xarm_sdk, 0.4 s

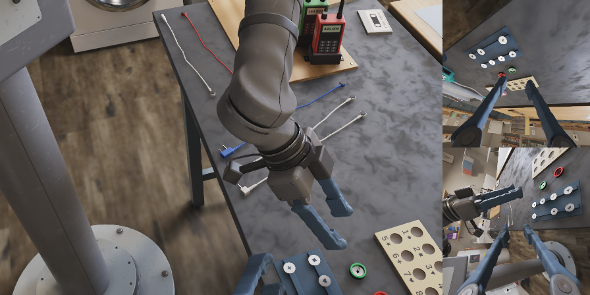R 624 -46 114, -28 85 -44, 57 -22 -79, 33. L 666 96 96, 53 14 -84, -25 97 0, 45. Camera 735 -316 714, -37 55 -75, 84 55 -1
right.set_servo_cartesian([623.6, -45.9, 113.6, -118.9, -25.3, 31.4])
right.set_gripper_position(230)
left.set_servo_cartesian([666.3, 96.1, 95.8, -179.8, 33.3, -165.2])
left.set_gripper_position(308)

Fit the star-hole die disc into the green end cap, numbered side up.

right.set_servo_cartesian([623.7, -46.1, 113.5, -119.0, -25.3, 31.4])
left.set_servo_cartesian([664.7, 96.4, 96.2, -179.9, 33.0, -165.1])
